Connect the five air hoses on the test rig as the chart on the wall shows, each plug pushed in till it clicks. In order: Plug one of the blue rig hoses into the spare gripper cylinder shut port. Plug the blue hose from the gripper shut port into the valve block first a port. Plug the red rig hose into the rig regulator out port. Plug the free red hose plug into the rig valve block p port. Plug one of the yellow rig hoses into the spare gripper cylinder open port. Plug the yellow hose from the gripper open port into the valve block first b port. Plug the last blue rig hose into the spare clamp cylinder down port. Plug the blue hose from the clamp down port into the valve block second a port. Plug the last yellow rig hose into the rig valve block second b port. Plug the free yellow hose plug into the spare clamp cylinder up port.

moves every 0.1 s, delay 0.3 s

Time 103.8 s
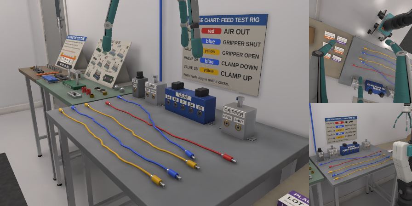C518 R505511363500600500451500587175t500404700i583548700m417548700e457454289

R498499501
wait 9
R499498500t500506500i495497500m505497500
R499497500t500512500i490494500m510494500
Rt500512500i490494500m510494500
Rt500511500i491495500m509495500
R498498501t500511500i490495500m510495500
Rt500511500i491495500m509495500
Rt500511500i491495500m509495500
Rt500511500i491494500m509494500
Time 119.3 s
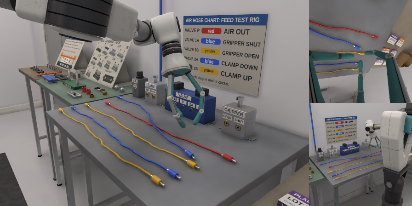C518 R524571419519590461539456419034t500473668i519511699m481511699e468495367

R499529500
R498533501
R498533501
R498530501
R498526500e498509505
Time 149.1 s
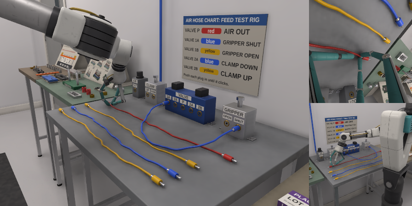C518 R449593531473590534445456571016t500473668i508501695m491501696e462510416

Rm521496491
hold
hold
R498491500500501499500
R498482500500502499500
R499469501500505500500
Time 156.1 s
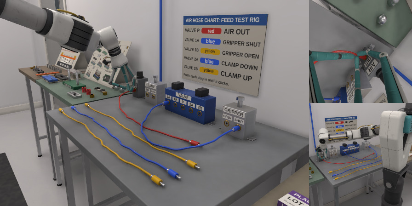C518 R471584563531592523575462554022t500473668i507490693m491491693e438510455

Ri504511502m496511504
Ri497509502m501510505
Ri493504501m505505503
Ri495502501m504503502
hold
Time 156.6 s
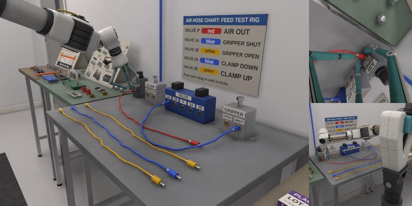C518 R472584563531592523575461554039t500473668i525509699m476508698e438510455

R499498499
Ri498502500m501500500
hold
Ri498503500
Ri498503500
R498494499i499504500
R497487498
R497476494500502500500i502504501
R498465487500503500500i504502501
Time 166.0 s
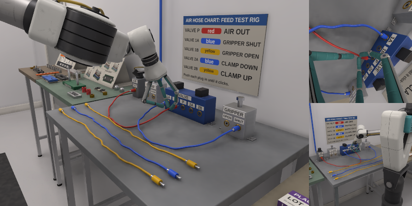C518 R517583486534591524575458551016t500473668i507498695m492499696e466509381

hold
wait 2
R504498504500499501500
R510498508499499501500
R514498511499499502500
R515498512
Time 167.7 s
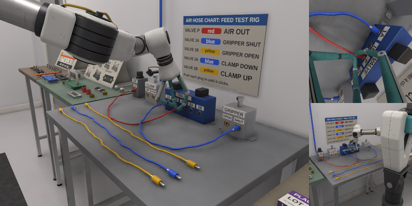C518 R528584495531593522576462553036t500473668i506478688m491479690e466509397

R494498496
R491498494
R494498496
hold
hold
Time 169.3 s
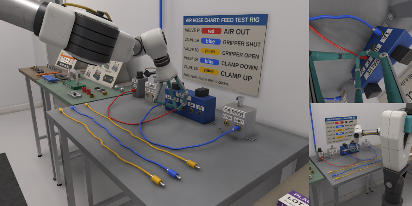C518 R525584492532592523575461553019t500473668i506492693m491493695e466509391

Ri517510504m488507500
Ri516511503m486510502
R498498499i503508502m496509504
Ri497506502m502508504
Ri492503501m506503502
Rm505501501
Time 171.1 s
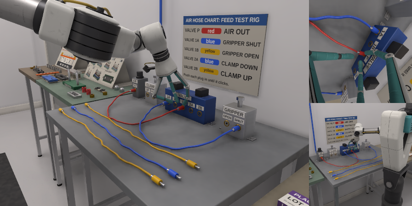C518 R524576489533592522577460550035t500473668i520511699m481511699e467506387

R496496455499525499500
R497499454500525499500e498494475
R497499454500526499500e498493476
R497499454500526499500
R497499455500525500500
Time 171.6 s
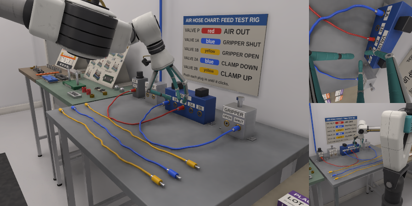C518 R523571471539591510588459523035t500473668i520511699m481511699e467504376

R498499455500525500500
R498500454499525500500
R498499454499525499500
R498499454499525499500
R498499455500526499500
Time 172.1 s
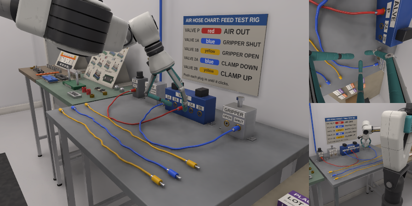C518 R523572451541591495591459490035t500473668i520511699m481511699e466501367

R498499454500526499500
R498499455499526499500
R498499454499525499500
R498499454499525500500
R499500454500525500500
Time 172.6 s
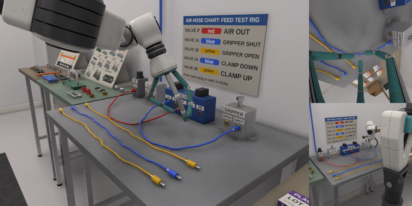C518 R523572431537591480580458458035t500473668i520511699m481511699e465498359

R499502454500525499500
R499505457500524499500
R498511467499518499500
R499515480500511500500
R499513490500505500500
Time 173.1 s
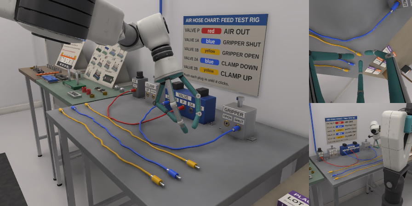C518 R523573411529590468560457432035t500473668i520511699m481511699e463494352

R499507496500502500500
hold
hold
hold
hold
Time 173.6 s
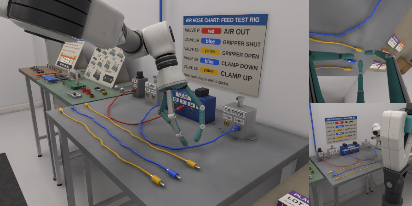C518 R523578405525590465553457427035t500473668i520511699m481511699e463494351

hold
R497505500500499500500e501499501
R497511501500497500500
R496519501500496500500
R496524500500495500500
R496526500500495500500
R497525500
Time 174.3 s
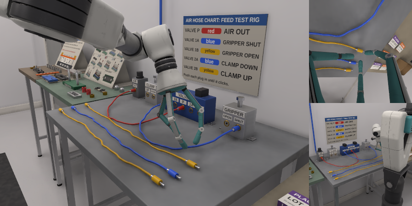C518 R523581406526590466555457428035t500473668i520511699m481511699e463494351

R498521500
R498517501
R499510500
hold
hold
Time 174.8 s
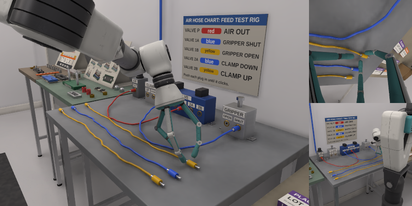C518 R522592406527590467558457431035t500473668i520511699m481511699e462498352

hold
hold
Ri481489494m519489494
Ri479488493m521488492
Ri480489493m519489493
Ri480491491m520490491
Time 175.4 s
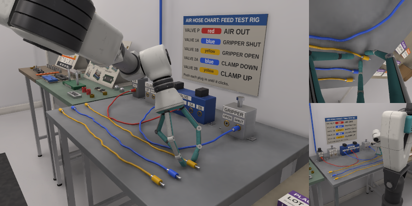C518 R522593406527590467558457431028t500473668i515508698m485509698e462498352

Ri479493490m521492490
Ri480495491m521494491
Ri480497492m520496492
hold
hold
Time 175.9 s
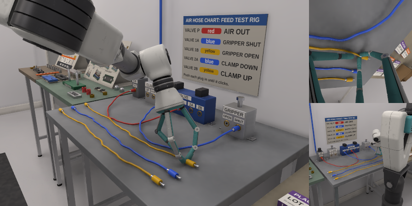C518 R522593406527590467558457431015t500473668i508499695m493499695e462498352

R498490500500499500500
R499481500500498500500
R500467502500494500500
R502460504500490500500
R505463509500484500500
R509471513500479500500
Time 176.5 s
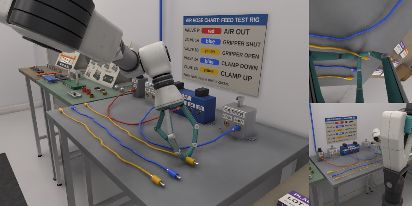C518 R522588406528590467560457432015t500473668i508498695m493499695e462496351

R511481516500476500500
R512487517500475501500
R511492517500475501500
R512495517500475501500
R512496517500475500500
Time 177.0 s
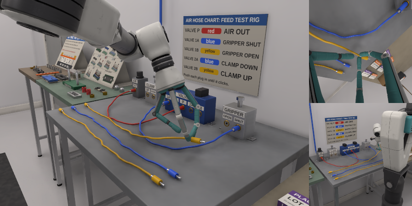C518 R527578412536590477577457452015t500473668i508498695m493499695e462491348

R512496517501475500500
R512496517501475500500
R512497517501474501500
R513497517500474501500
R513497517500475500500
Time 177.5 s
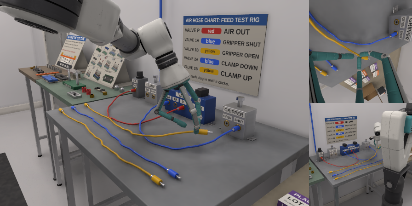C518 R532576420541591491589458482015t500473668i508498695m493499695e462490347

R513496517500475500500
R513497517501475500500
R513497517501474501500
R514498517501474501500
R515499518500475500500e505504511
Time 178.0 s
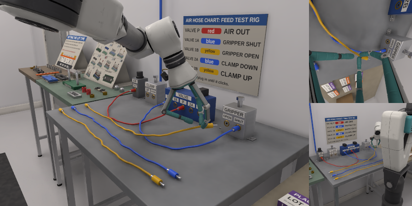C518 R538576428540591506590459515015t500473668i508498695m493499695e462489347

R517503520500475500500e506508516
R519510521500478500500e507514522
R520517521500481500500e508518527
R517521517500488500500
R513519513
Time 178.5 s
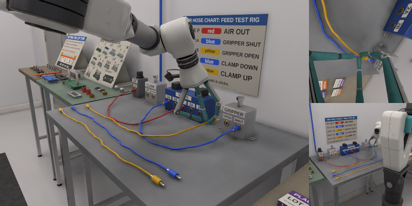C518 R545577437534592520580460546015t500473668i508499695m493499695e464492352

R507512507
hold
hold
hold
hold
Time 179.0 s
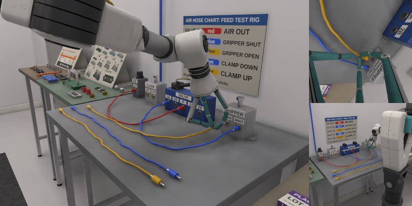C518 R550584443532592523574461554015t500473668i508499695m493499695e465497359

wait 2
R504499504500498500500
R509499508500497501500
R513498512500497501500
R514498513
R515496513499499500500
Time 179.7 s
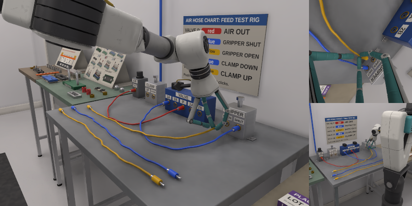C518 R552585444531592524574461555015t500473668i508499695m493499695e466498361

R516496513
R518495516
R520495517
R521495518
R521495519
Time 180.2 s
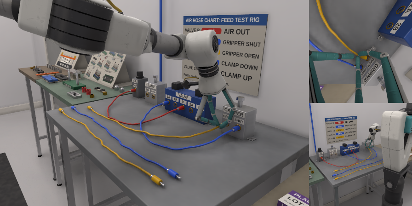C518 R558585449529593523573463557021t500473668i508490693m493491693e467501372

R516496516
R512496512
R505497506
R498498501
R493499497
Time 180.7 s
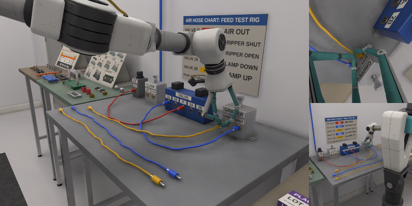C518 R562584452529593522574464557040t500473668i509475688m494475688e468503382

R490499495
R493499497
hold
hold
R500498502
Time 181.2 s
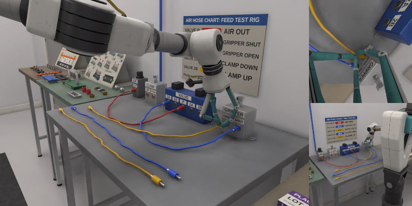C518 R560584450530593523573463557025t500473668i508487692m493487692e468502375

hold
hold
R499498501501500499500
R497499499
R495499498
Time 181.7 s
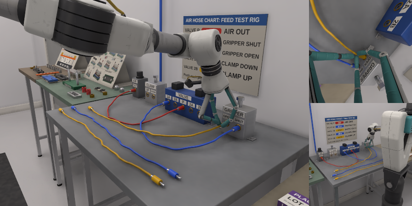C518 R559584450530593523573462557023t500473668i508489693m493489692e468502374

R495499498
R496499499
hold
hold
hold
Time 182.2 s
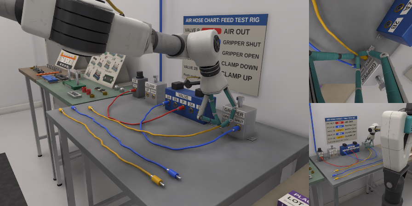C518 R558584449530592524573462557018t500473668i508494694m493494694e467502371

Ri513507501m487507501
Ri512507500m488507500
Ri512507500m488507500
Ri513510502m487510502
Ri505508504m495508504
Ri499507504m500507504
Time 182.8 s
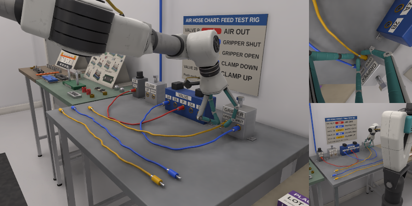C518 R558585449530592524573461557030t500473668i518501694m482501694e467502371

Ri495503503m505503503
hold
Ri498501501
hold
Rm501501500
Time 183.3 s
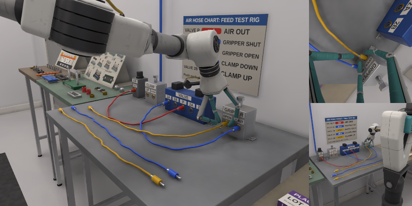C518 R558584449530592524573461557036t500473668i521510699m480510699e467502371

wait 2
R497490499
R494481498
R488468499500498500500
R480461502500495500500
R466467511501490500500
R454478521501485500500e497486480
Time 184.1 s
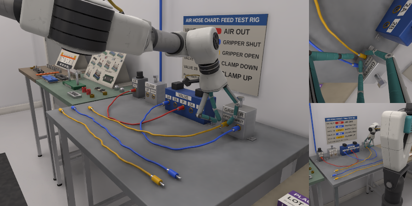C518 R557580449530592524573461557035t500473668i520511699m481511699e467500368

R444489527501481500500
R441495531501480500500
R439498532501479500500
R440500532501479500500
R440500533501479500500
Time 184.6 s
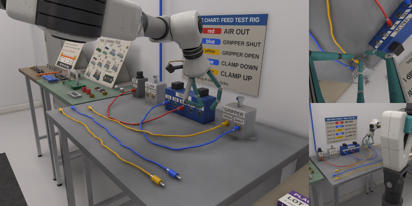C518 R539571457525592531559460570035t500473668i520511699m481511699e466494360

R440499533501478500500
R439499533501478501500
R439499533500479501500
R440500533500479501500
R440500533501479500500e502506511
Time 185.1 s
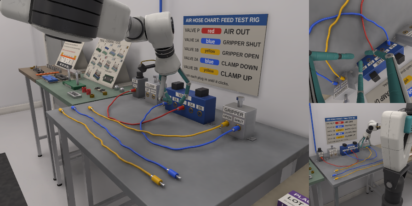C518 R513571470515591538535459584035t500473668i520511699m481511699e466495359

R441499533501479500500
R440499533501479500500
R440499533501479500500
R440500533501479500500
R440499534501479500500
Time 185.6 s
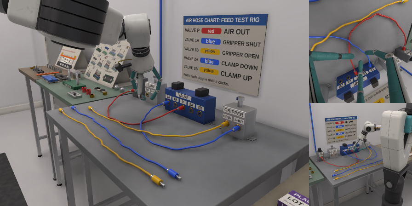C518 R488572484503591541509459591035t500473668i520511699m481511699e466498364

R441499534501479500500
R441499534501479500500
R440499534501479500500e501512534
R440499533501478500500
R440499534501479500500
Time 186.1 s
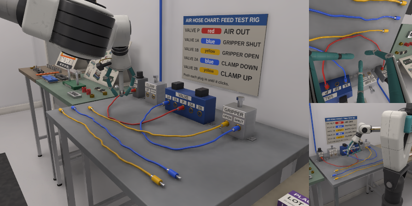C518 R462572498491590542481457589035t500473668i520511699m481511699e467505376

R443503532501480500500
R449506530501482500500
R463512521501487500500
R477516512500492500500
R490513504
